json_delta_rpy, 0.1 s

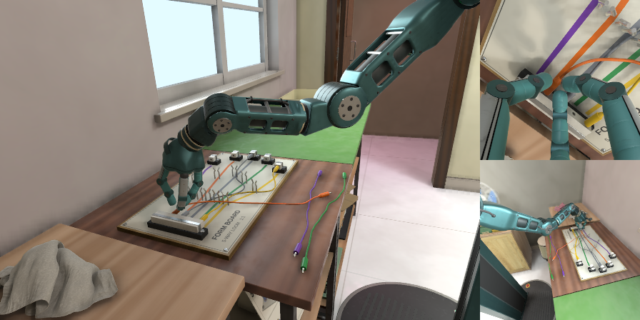R 519 450 56, 19 10 -98, -92 -33 -22, 13, tips 0 -19 153, 11 6 151, -10 6 151. Base. Camera 13 852 400, 58 -73 -37, -80 -60 -7

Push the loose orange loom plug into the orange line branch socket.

{"arm": {"grip": 0.24, "thumb": {"thumb_x": 0.0, "thumb_y": 1.4, "thumb_z": -1.2}, "index": {"index_x": 1.3, "index_y": 0.8, "index_z": -0.1}, "middle": {"middle_x": -1.4, "middle_y": 0.8, "middle_z": -0.1}}}
